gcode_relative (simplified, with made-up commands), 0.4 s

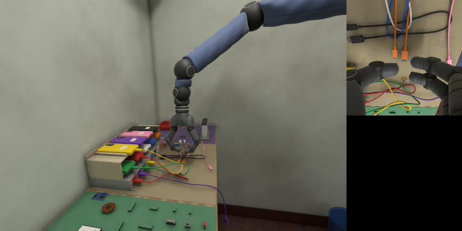R 820 -126 863, -4 14 -99, -97 -24 1, 18, tips 0 -21 159, 15 20 160, -15 20 160. Base. Camera 495 499 1200, 49 -84 -23, -87 -49 -5

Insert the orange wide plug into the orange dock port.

G91 G1 X-0.6 Y-1.4 Z-7.6 A-0.3 B-1.2 C-0.1 S17.8
